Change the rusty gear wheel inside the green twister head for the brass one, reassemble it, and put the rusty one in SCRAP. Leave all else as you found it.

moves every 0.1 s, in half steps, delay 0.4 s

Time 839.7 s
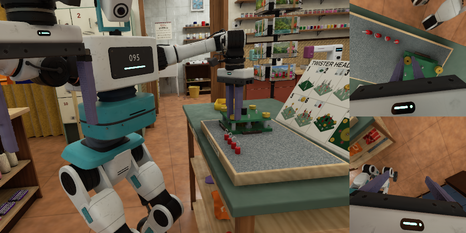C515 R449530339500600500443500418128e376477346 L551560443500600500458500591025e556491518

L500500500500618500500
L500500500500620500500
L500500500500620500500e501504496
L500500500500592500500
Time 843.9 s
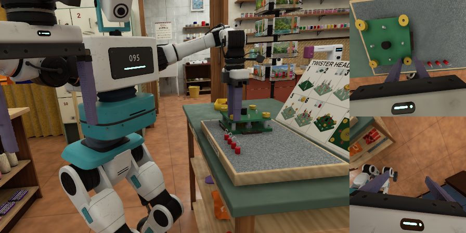C515 R449530339500600500443500418128e376477346 L551560443500600500524500403042e554484518

L500500500500498500470
hold
hold
hold
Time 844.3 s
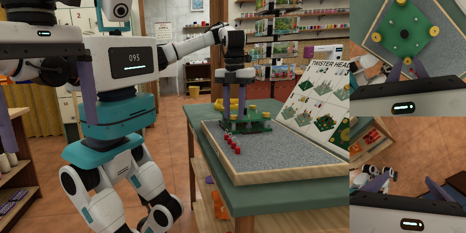C515 R449530339500600500443500418128e376477346 L551560443500600500581500442029e554482518

hold
L500500500500548500500e500500500
L500500500500598500500
L500500500500616500500
L500500500500616500500
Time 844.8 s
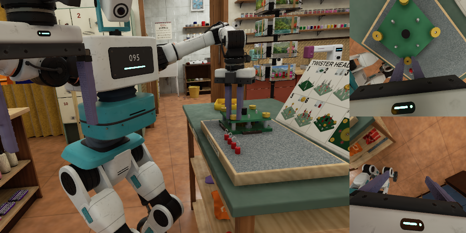C515 R449530339500600500443500418128e376477346 L551560443500600500582500443026e554482518

L500500500500616500500e502508498
L500500500500616500500
L500500500500616500500
L500500500500616500500
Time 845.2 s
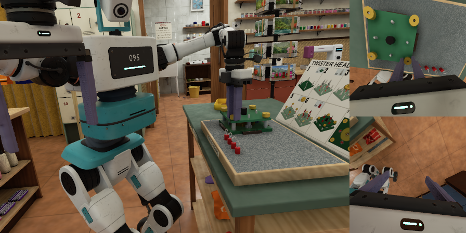C515 R449530339500600500443500418128e376477346 L551560443500600500526500404026e554484518

L500500500500616500500e502508500
L500500500500618500500
L500500500500618500500
L500500500500616500500e502508502
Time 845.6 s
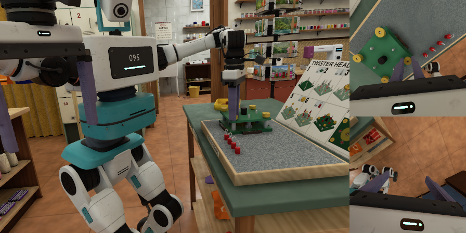C515 R449530339500600500443500418128e376477346 L551560443500600500443500418026e555486518

L500500500500616500500
L500500500500616500500
L500500500500616500500e502508502
L500500500500618500500
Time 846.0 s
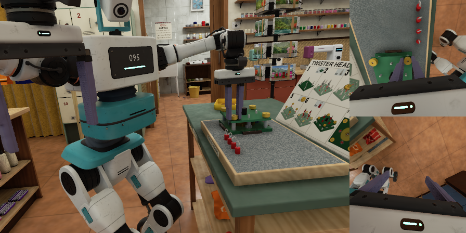C515 R449530339500600500443500418128e376477346 L551560443500600500400500493026e555489518

L500500500500618500500
L500500500500616500500e500502500
L500500500500616500500
L500500500500616500500
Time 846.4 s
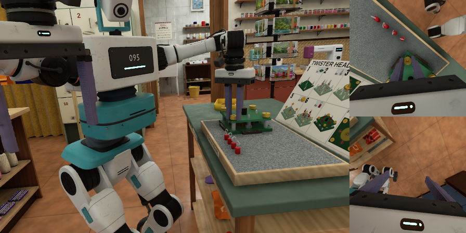C515 R449530339500600500443500418128e376477346 L551560443500600500423500564026e556491518

L500500500500616500500
L500500500500616500500
L500500500500618500500e500502498
L500500500500610500500
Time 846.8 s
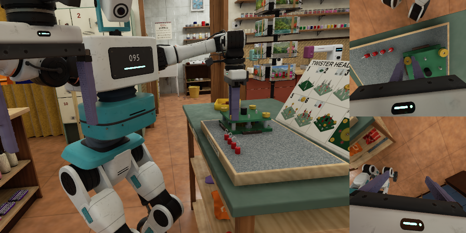C515 R449530339500600500443500418128e376477346 L551560443500600500512500599026e556492518

L500500500500570500500
hold
hold
hold
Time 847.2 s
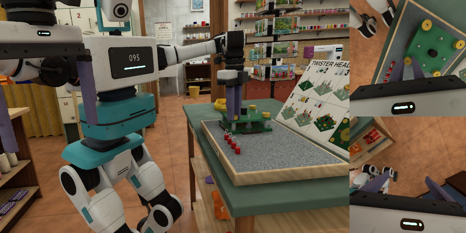C515 R449530339500600500443500418128e376477346 L551560443500600500583500555026e556494518

L500500500500502500517
hold
hold
hold
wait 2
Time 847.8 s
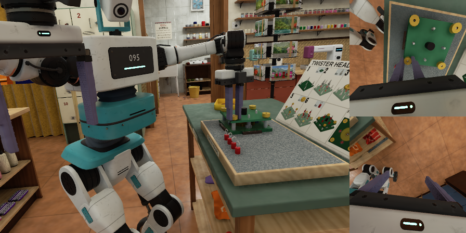C515 R449530339500600500443500418128e376477346 L551560443500600500593500537025e556494518

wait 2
L500484500
L498466498500496500494
L495458491502482500500
L492460485502462500500
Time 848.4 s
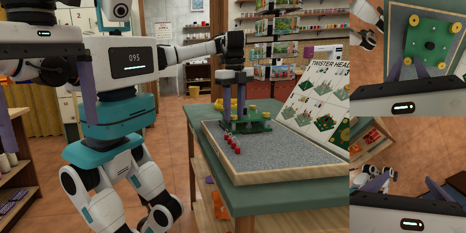C515 R449530339500600500443500418128e376477346 L551560443500600500593500537042e556494518

L488472482500432500500
L488488482500404500500e498482486
L488498482500394500500e497480481
L487502478500392500500e497482479
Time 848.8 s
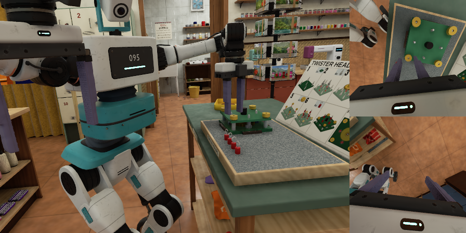C515 R449530339500600500443500418128e376477346 L550553442500600500589500546036e556492517

L485502476500392500500e498484475
L485502476500392500500e497484477
L485504478498390500500
L487504480498390500500
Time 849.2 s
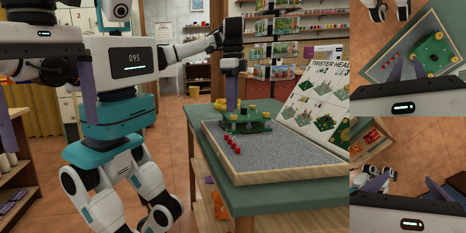C515 R449530339500600500443500418128e376477346 L547550438500600500538500592036e555488513

L490506484500392500500
L490508484500398500500
L488518482500420500500e496490483
L488528482500446500500
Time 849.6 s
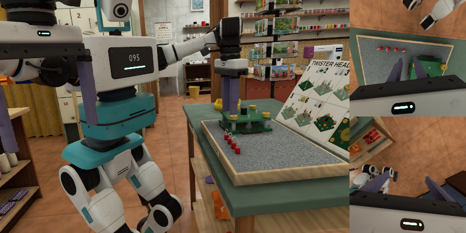C515 R449530339500600500443500418128e376477346 L544551433500600500458500591036e555484508

L492534487498474500500
L495536493498492500500
L498522500
L500506500
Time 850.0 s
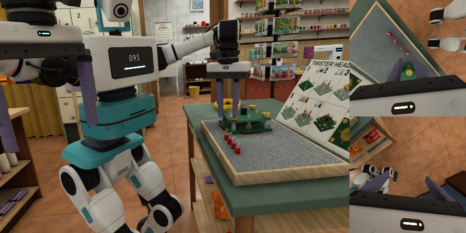C515 R449530339500600500443500418128e376477346 L542554429500600501410500544036e554482503

hold
L500500500
L500502500
L500514500
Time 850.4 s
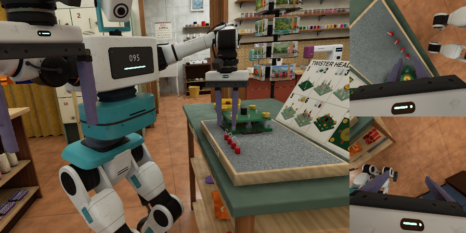C515 R449530339500600500443500418128e376477346 L541560428500600500407500537036e555484501

L500528500
L500544500
L500552500
L500544500
L500526500
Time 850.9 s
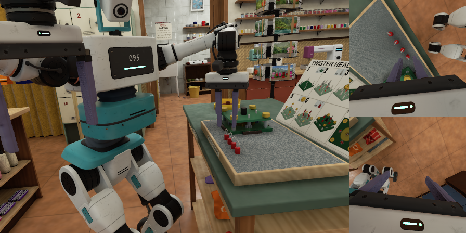C515 R449530339500600500443500418128e376477346 L541562428500600500407500538036e555485501

L500512500
L500504500
hold
L500500500500500500464
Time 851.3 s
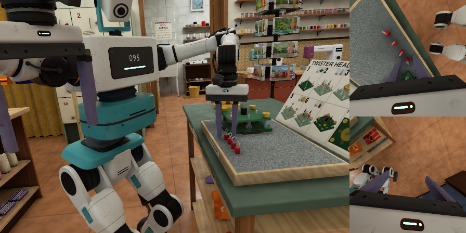C515 R449530339500600500443500418128e376477346 L541571428500600500407500538036e556490500

hold
hold
hold
hold
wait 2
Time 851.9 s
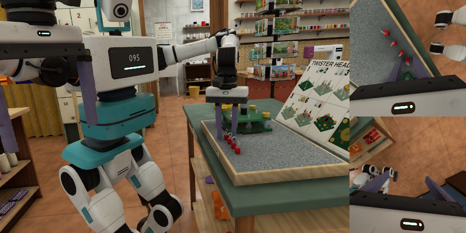C515 R449530339500600500443500418128e376477346 L541572428500600500407500538036e556491500

hold
L500482500
L500460500
L501430504
L506410511e491456521
L521418539e491462545
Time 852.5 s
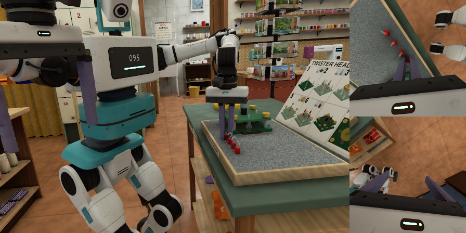C515 R449530339500600500443500418128e376477346 L541572428500600500407500538014e556491500

L535442568e495482574
L545472590e495502592
L549492596
L550500598
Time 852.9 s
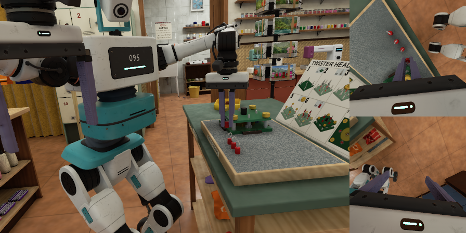C515 R449530339500600500443500418128e376477346 L541558429500600499407501538014e555484503

L550500600
L548502598
L545504590
L531512563
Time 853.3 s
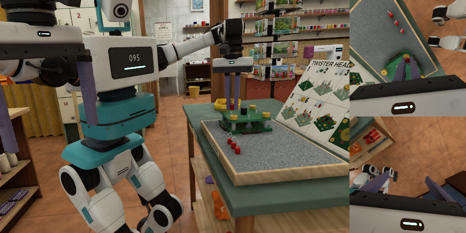C515 R449530339500600500443500418128e376478346 L551550446500600499407500538014e553484522

L517522533e488506525
L506518511e497500506
hold
hold
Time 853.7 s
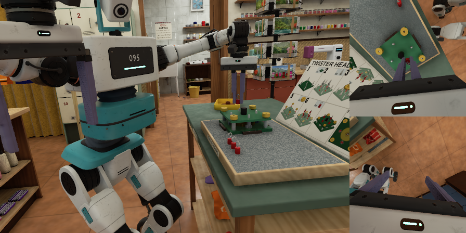C515 R449530339500600500443500418128e375478346 L560551465500600499407500538014e548490542

hold
L500510500
L500520500
L500526500
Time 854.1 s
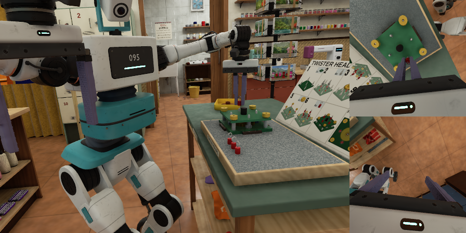C515 R449530339500600500443500418128e376477346 L563554472500600500407500538014e547491545

L500526500
L500524500
L500520500
L500514500
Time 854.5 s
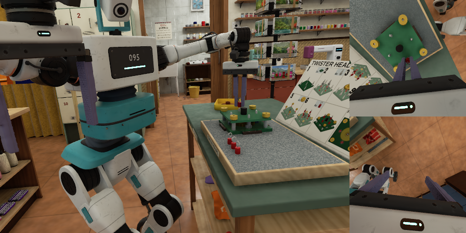C515 R449530339500600500443500418128e376477346 L563556472500600500407500538014e547492545

L500508500
L500500500
L500494500
L500492500
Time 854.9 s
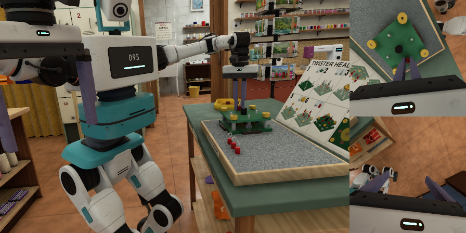C515 R449530339500600500443500418128e376477346 L563559472501600500407501538014e547493545

hold
hold
L500494498500500500521
hold
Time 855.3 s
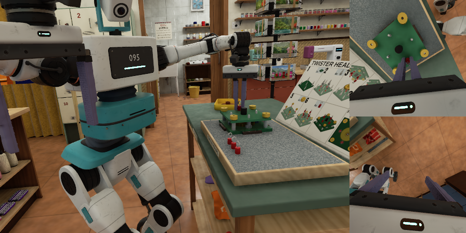C515 R449530339500600500443500418128e376477346 L563559472500600500407500538014e547493545

hold
L500494500
hold
hold
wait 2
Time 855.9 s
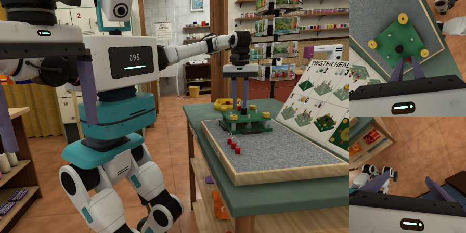C515 R449530339500600500443500418128e376477346 L563558472500600500407500538036e547493545

L500484500
L498464498
L494442487
L488432470e506464471
L476456440
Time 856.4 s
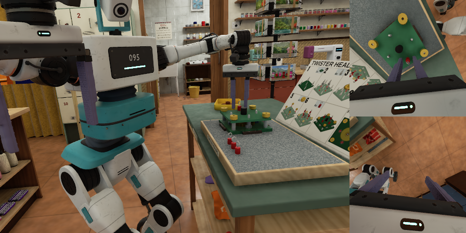C515 R449530339500600500443500418128e376477346 L563558472500600500407500538035e547493545

L466488414
L460504401
L460506399
L458504401e512476403
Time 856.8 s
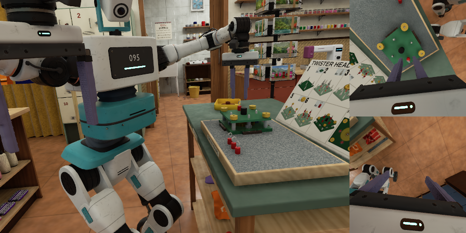C515 R449530339500600500443500418128e376477346 L562545467500600500407500538035e548488542

L458504401
L460506401
L462514403
L469538421
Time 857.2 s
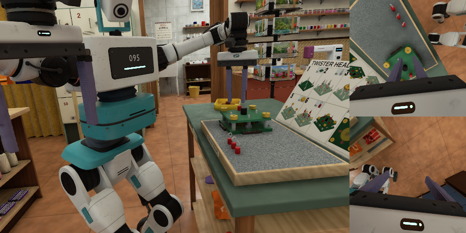C515 R449530339500600500443500418128e376477346 L553546446500600501407500538035e553483523

L476560442
L488560470
L497544490
L498524498
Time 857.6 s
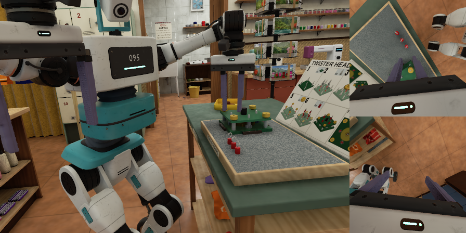C515 R449530339500600500443500418128e376477346 L544548425500600501407500538035e553480501

hold
hold
hold
L502512500e500498500
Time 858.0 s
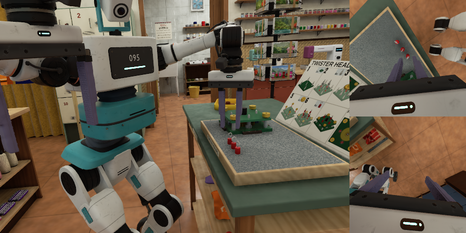C515 R449530339500600500443500418128e376477346 L541559419500600500407500538035e553485492

L502528500
L500544500
L500552500
L500544500
L500528500
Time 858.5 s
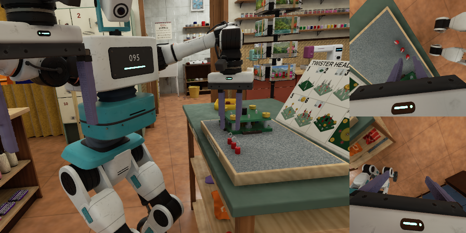C515 R449530339500600500443500418128e376477346 L542561419500600500407500538035e553485493

L500512500
hold
hold
L500500500500500500465
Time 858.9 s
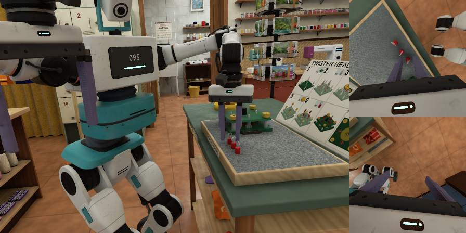C515 R449530339500600500443500418128e376477346 L542571419500600500407500538035e554489491

hold
hold
hold
hold
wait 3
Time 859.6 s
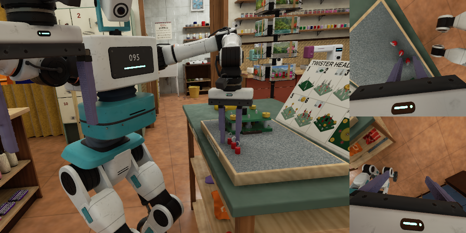C515 R449530339500600500443500418128e376477346 L542572419500600500407500538035e554490491

L500482500
L500460500
L500430502
L503406505
L517402521
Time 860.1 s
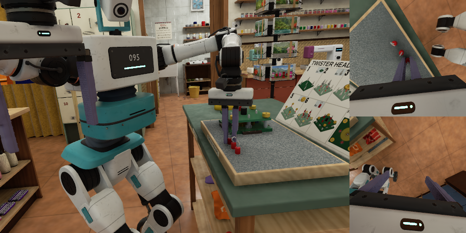C515 R449530339500600500443500418128e376477346 L542572419500600500407500538014e554490491

L533416539
L552450560e501482563
L566482576e503498577
L570496585e504512583
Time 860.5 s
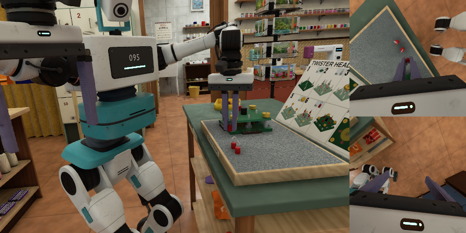C515 R449530339500600500443500418128e376477346 L542558419500600499407500538014e553484493

L572500585e501514579
L573500583
L571502583
L567514581
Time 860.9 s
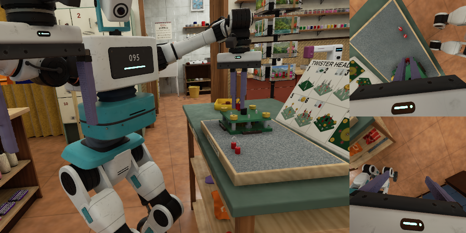C515 R449530339500600500443500418128e376478346 L552546431500600499407500538014e554480507

L560526572
L538534544
L516536516
L504524503
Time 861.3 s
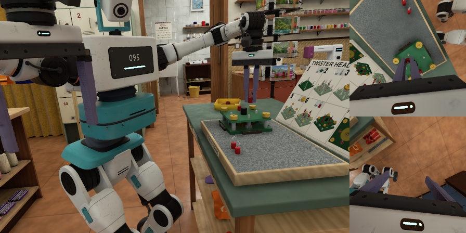C515 R449530339500600500443500418128e375477346 L568546450500600499407500538014e553484524

hold
hold
hold
L500510500
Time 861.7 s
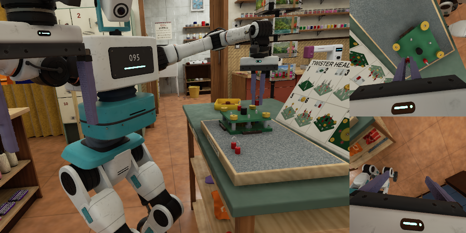C515 R449530339500600500443500418128e376477346 L577552460500600500407500538014e552489531

L498520500
L498526500
L500526500
L500524500e500502500
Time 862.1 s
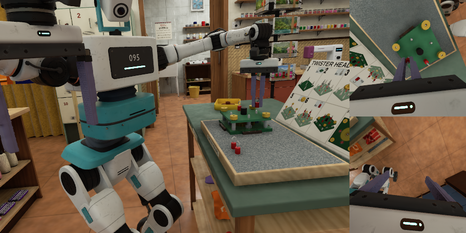C515 R449530339500600500443500418128e376477346 L577554460500600500407500538014e552489531

L500522500
L500514500
L500506500
L500500500
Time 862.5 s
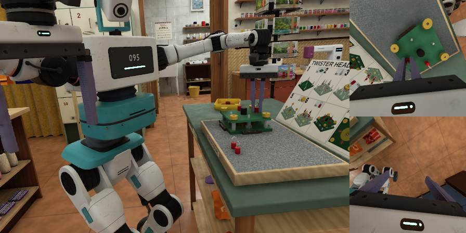C515 R449530339500600500443500418128e376477346 L577559460500600500407500538014e553491531

L500494498
L500492498
hold
hold
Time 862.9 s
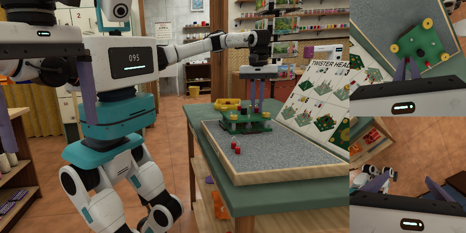C515 R449530339500600500443500418128e376477346 L577559460501600500407500538014e553490531

L500494498500500500521
hold
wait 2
L500500502
hold
